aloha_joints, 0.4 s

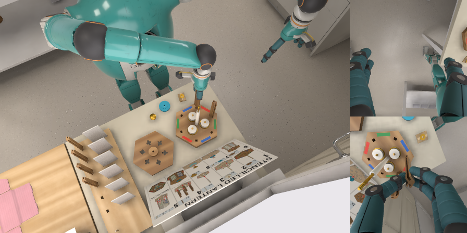R joints 138 20 -110 84 -40 63 101, 382 111 1035, -4 2 -100, -87 50 4, 1, tips 0 -9 145, 12 9 146, -12 9 147. L joints 90 96 -63 97 -74 101 -65, 416 433 1107, 0 0 -100, 0 -100 0, 126, tips 0 75 145, 12 -74 147, -12 -74 147. Torso joints 477. Base. Camera 733 -149 1885, -33 15 -93, 47 88 -3
[1.570, 1.667, -1.102, 1.692, -1.287, 1.768, -1.134, 1.00, 0.000, 0.075, 0.145, 0.012, -0.074, 0.147, -0.012, -0.074, 0.147, 2.417, 0.341, -1.926, 1.473, -0.706, 1.101, 1.756, 0.01, 0.000, -0.009, 0.145, 0.012, 0.009, 0.146, -0.012, 0.009, 0.147, 0.477, 0.000, 0.000, 0.000]

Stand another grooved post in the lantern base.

[1.569, 1.667, -1.102, 1.692, -1.287, 1.768, -1.134, 1.00, 0.000, 0.075, 0.145, 0.012, -0.074, 0.147, -0.012, -0.074, 0.147, 2.406, 0.336, -1.935, 1.482, -0.716, 1.078, 1.763, 0.00, 0.000, 0.007, 0.138, 0.012, -0.002, 0.142, -0.012, -0.005, 0.141, 0.477, 0.000, 0.000, 0.000]
